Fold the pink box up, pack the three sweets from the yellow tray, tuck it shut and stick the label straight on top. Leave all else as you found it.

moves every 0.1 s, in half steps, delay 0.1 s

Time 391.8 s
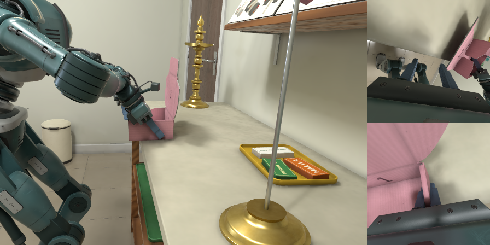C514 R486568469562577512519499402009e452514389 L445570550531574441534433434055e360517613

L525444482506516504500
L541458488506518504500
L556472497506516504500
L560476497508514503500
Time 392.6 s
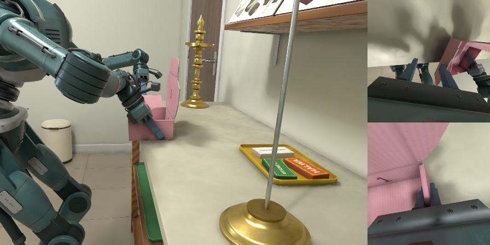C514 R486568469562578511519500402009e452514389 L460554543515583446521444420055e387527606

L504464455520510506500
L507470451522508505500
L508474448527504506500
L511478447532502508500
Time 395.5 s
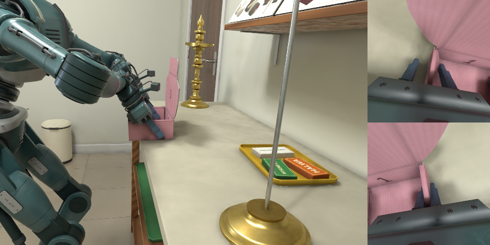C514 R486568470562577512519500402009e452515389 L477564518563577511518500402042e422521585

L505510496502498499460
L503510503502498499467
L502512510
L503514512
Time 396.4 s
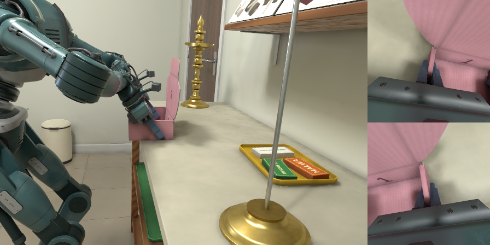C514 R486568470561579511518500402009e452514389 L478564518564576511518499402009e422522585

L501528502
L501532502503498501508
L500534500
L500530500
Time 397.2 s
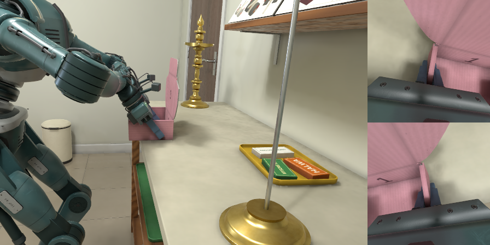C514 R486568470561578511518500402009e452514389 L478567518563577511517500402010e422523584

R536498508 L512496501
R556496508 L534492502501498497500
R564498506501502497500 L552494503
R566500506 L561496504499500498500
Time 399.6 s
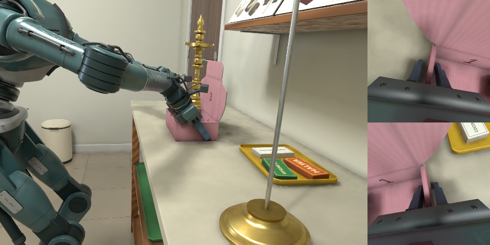C514 R523567474561578513521500402036e458511400 L513567522563577514522500402041e431519573

hold
hold
hold
R498500501 L497498499
R483478497498498505500 L480470496496500511500
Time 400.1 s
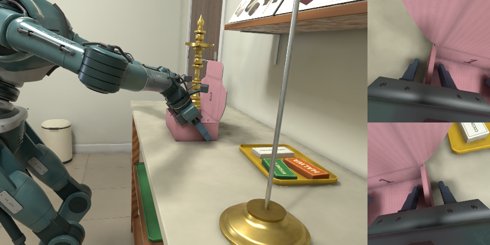C514 R523567474561578513521500402050e458511400 L513567522563577514522500402050e431519573

R465450491497498517500 L458434490493500523500
R458426488495498524500 L443416495495508528500
R453424488494498525500 L436420504497518528500
R453432473496510515500e498460481 L433434526500536520500
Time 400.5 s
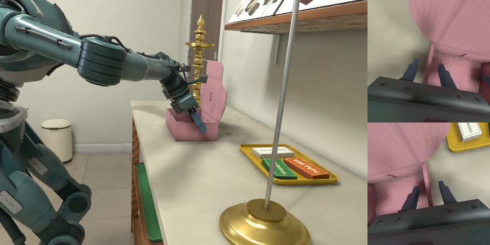C514 R516556472551585512522500403050e459503396 L504554521550586509517500402050e431512578

R452440456497522503500e489466466 L430446544500556511500
R450446446498528495500e482474460 L426452555501566508500e430468599
R449448444499530492500 L425452558502568505500
R450448441500532491500 L424452556502568505500
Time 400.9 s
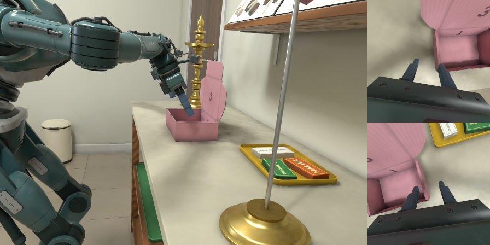C514 R505543463551586503507499400050e455497389 L489542531543590491477502403050e418505597

R452448441500532491500 L422452557501568508500
R450448441500532491500 L421450559501568508500
R451448443499532494500 L423452558502568505500
R468464462500522496500 L447468539501546502500
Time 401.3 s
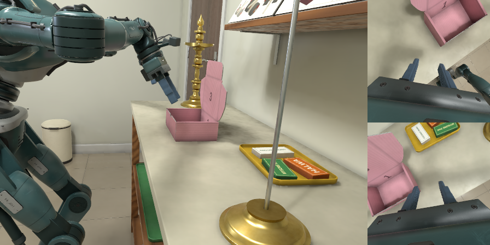C514 R494532450555583491484500401050e451494381 L472531543531591474433502426050e401500610

R489486485 L479488516501520502500
hold
hold
R498500501 L500500500
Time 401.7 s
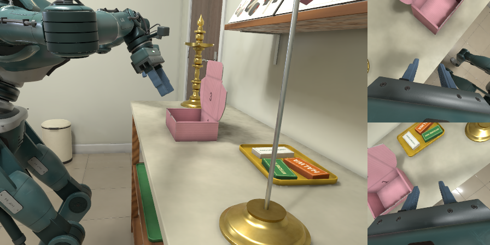C514 R491529447556582487477501403050e450493380 L467529547526592471423502437050e398499611

hold
B500499501
B499497506
B497492514
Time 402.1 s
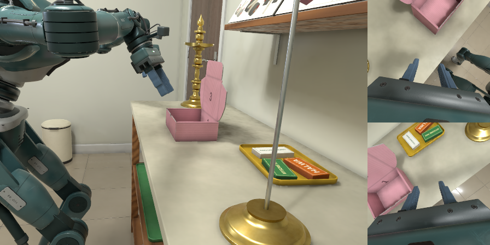C514 R491529447556582487477500403050e451493380 L467529547526592471423502436050e398499611

B496487523
B495482532
B494478539
B493474546
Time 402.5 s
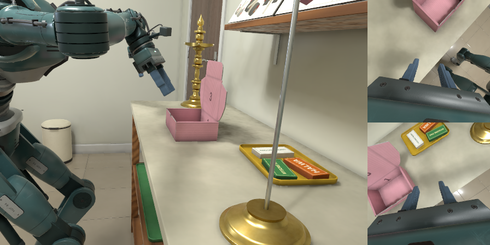C514 R493529451556582492485500401050e459493381 L462529548528592473428502430050e385499606

B493471551
B492468556
B491466561
B491464564
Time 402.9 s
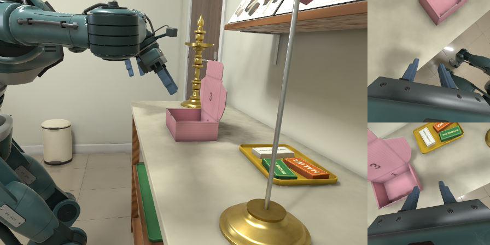C514 R496529458557582501501500400050e475493384 L450529549532592478440502420050e364499593

R500500500 B491462566
B491462567
B491462567
B491463565
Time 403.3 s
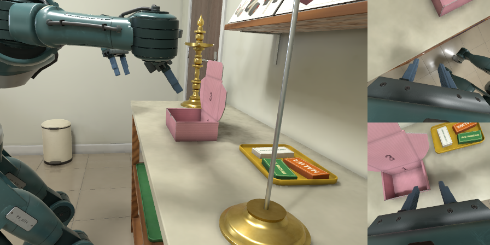C514 R498529467556582512521500402050e492493391 L435529548536592485457502410050e342499574

L500500500 B491465563
B491467559
R500500500499500498500 B492469554
R500500500 B493472549
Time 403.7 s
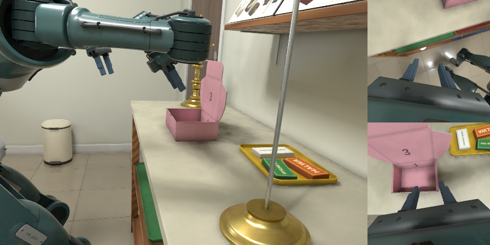C514 R499529477553582522539500408050e506493400 L421529544538592492475502403050e326499553

R501500502500500500500 B494476543
B495480536
B495485528
B496489520
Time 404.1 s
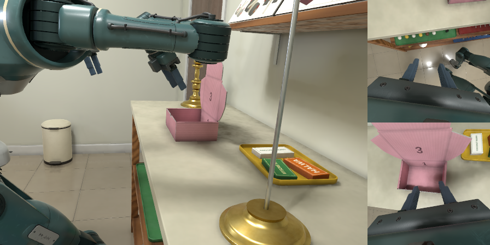C514 R498529483550582529550500413050e514493408 L413529540539592496487502401050e318499538

B498494511
hold
hold
hold
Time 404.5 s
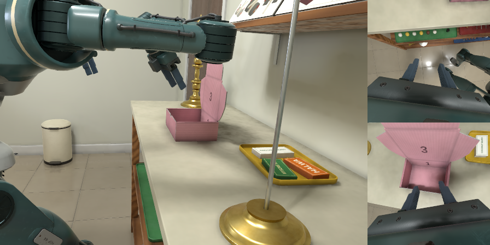C514 R498529485549582530552500415050e516493409 L411529539539592498490502401050e317499536

R499500498
hold
hold
R522512462499504503516
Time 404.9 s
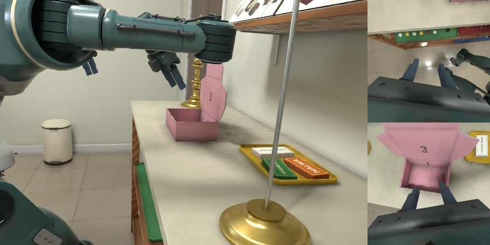C514 R498529484549582530552500415050e516493409 L411529539539592498490502401050e317499536

R544524421498508505500
R553528404498510505500
R552528406498510505500
R551528409498510505500
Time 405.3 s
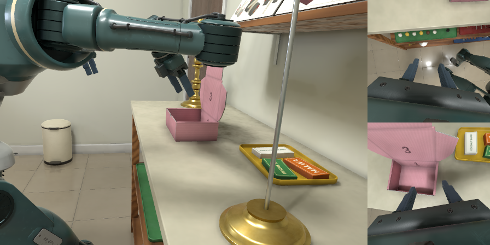C514 R506534468548584526547501412066e515494385 L411528539539592498490502401050e317499536

R552528406496510506500
R553528408496510506500
R556528414498510505500
R572528431498512505500
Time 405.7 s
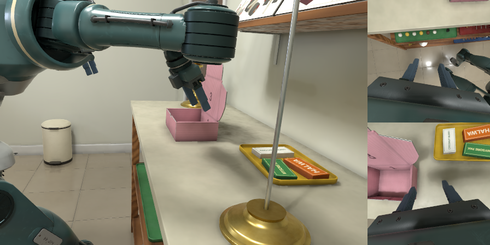C514 R518540448546586521541501409066e506490361 L411529539539592497490502401050e317499536

R590528451498512505500
R597530476498510505500
R599530495496510506500
R599528515495510504500
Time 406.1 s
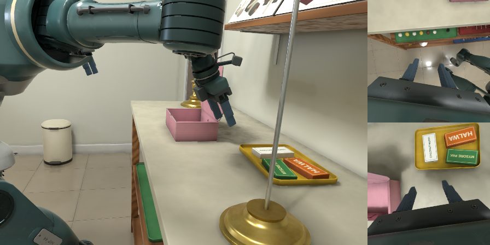C514 R537546439544588516533501406066e504489358 L411529539539592498490502401050e317499536

R599526526497510503500
R598526533498510505500
R591526532498508505500
R557516520e519508542
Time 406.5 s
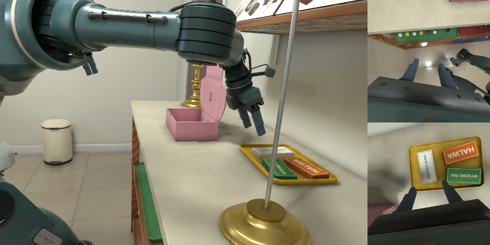C514 R559552444541591511526500403066e510494370 L411529539539592498490502401050e317499536

R519504509500502500500
hold
hold
hold
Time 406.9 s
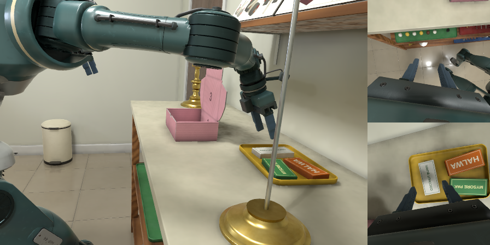C514 R563553445540591510525500403066e511494372 L411529539539592498490502401050e317499536

hold
R498498501
hold
hold
hold
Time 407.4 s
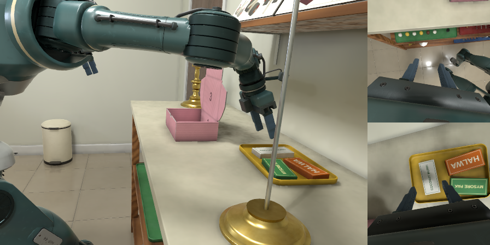C514 R563553446541591510525500403066e511494372 L411529539539592498490502401050e317499536

R512520501500500500497
R525540502500500500497
R526546504
R521540504
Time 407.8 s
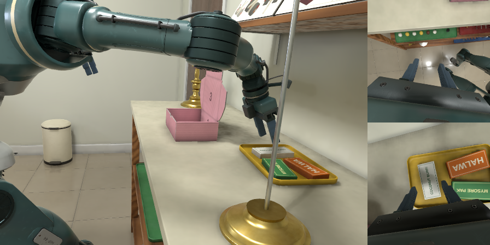C514 R567560446540591510524500403063e512496375 L411529539539592498490502401050e317499536

R515532504
R512528503
R510522502
R507518501
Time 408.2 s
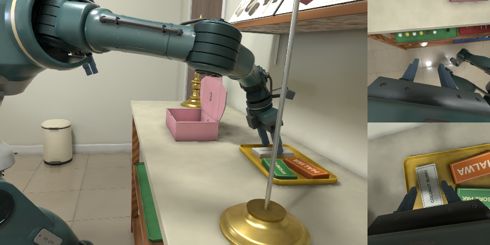C514 R570566447541591510525500403063e513498378 L411529539539592498490502401050e317499536

R503510501
hold
hold
R500500500502500499497
hold
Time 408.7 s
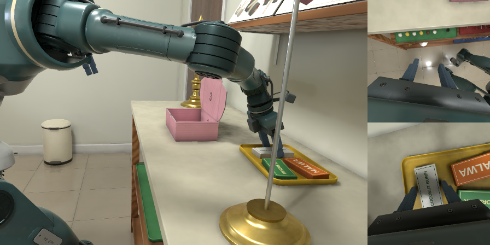C514 R571567447541591510525500403063e513498378 L411529539539592498490502401050e317499536

R500500500500500500497
hold
R501500502500500500497
hold
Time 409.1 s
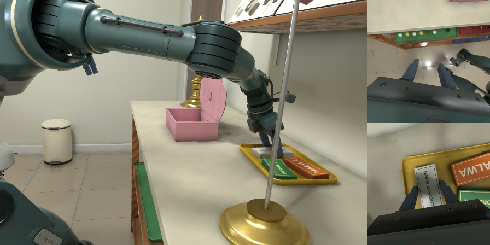C514 R571567447541591511525500403054e513498378 L411529539539592498490502401050e317499536

R500500500500500500497
hold
R500500500500500500497
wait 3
R492472497500498500500
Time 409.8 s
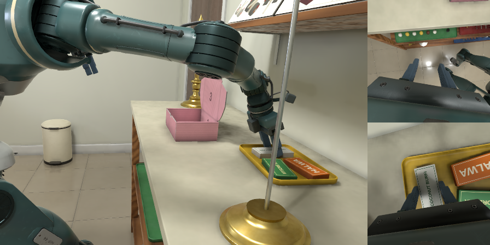C514 R571567447541591511525500403051e513498378 L411529539539592498490502401050e317499536

R480446494500492500500
R445444485500468500500
R407462474500444500500
R389468468500434500500
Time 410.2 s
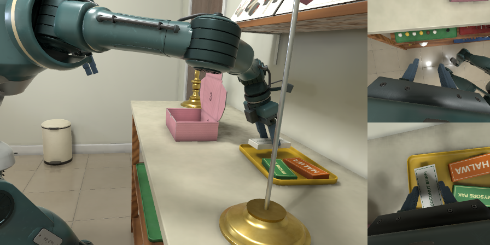C514 R562558445539591517540500408051e508493366 L411529539539592497490502401050e317499536

R383468469500430500500
R385468477501430502500
R385468488501430502500e456482441
R385468512500430500500e472496467
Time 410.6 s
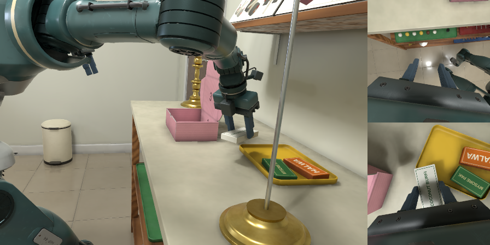C514 R538551439526591534580500440051e498487350 L411529539539592497490502401050e317499536

R389468541500428500500
R410480573499428503500
R432492598499430503500
R449500611501438502500
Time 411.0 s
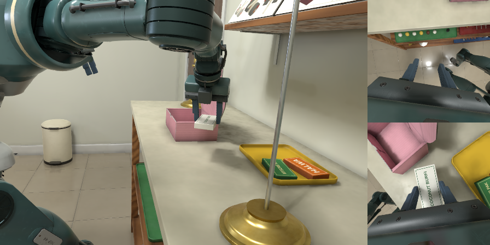C514 R516546450505591542599500488051e503489357 L411528539539592498490502401050e317499536

R455502614502450499500
R464506615500472500500
R473508615e537520617
R475510616
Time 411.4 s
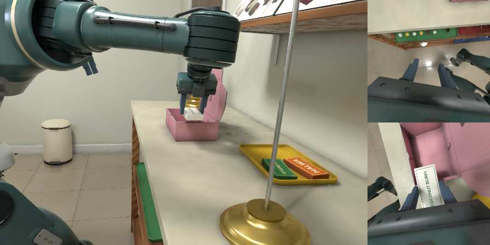C514 R508547475492591541598500518051e514495381 L411529539539592498490502401050e317499536

R478508608
R486506567
hold
R502500499502500499500
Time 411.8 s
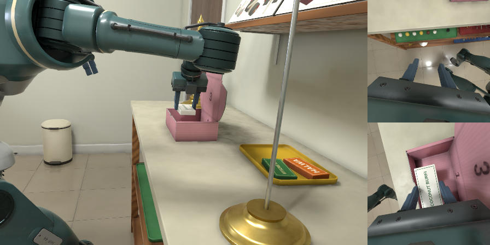C514 R504549494492591541598500518051e516498397 L411529539539592498490502401050e317499536

hold
hold
hold
hold
hold
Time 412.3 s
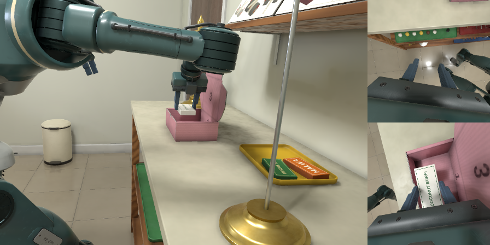C514 R504549494492591541598500518051e516498396 L411529539539592498490502401050e317499536

R501500497
hold
hold
hold
R511524504
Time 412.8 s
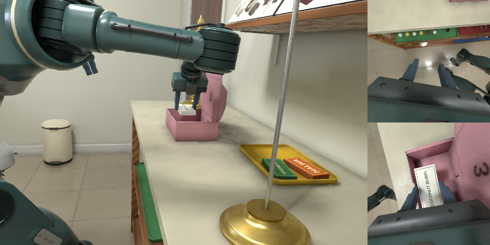C514 R504549493492591541598500518051e516498396 L411529539539592498490502401050e317499536

R522552505
R520566504
R512564501
R505552502
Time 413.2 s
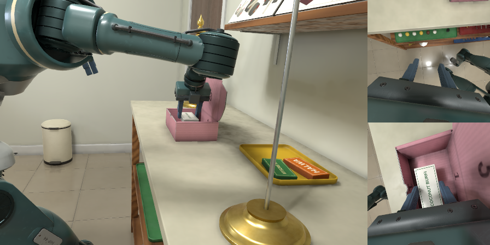C514 R508560494492591541598500518051e515502397 L411529539539592498490502401050e317499536

R503538501
R503528501
R502520499e500500500
R500510500
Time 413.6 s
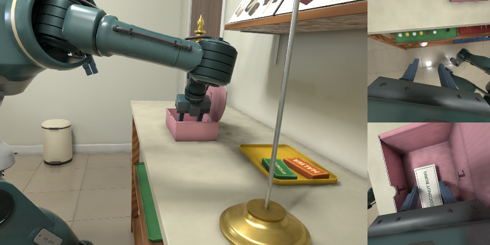C514 R509568494492591541598500518051e515504398 L411529539539592498490502401050e317499536

hold
hold
R500500500
hold
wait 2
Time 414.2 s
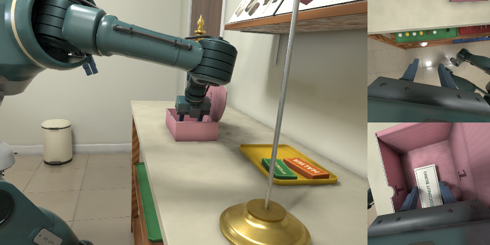C514 R509568494493591541598500518051e515504398 L411529539539592498490502401050e317499536

R500500500500500500515
hold
hold
hold
R497488499
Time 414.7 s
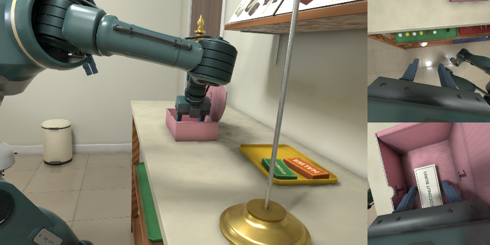C514 R509568494493591542598500518066e515504398 L411529539539592498490502401050e317499536

R493458499
R490430498
R489416496
R493426479
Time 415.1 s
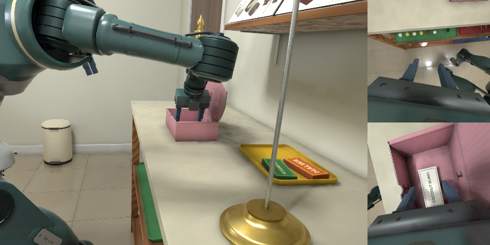C514 R507557494493591542598500518066e515500396 L411529539539592498490502401050e317499536

R504454439
R512478405
R516486390
R517488392
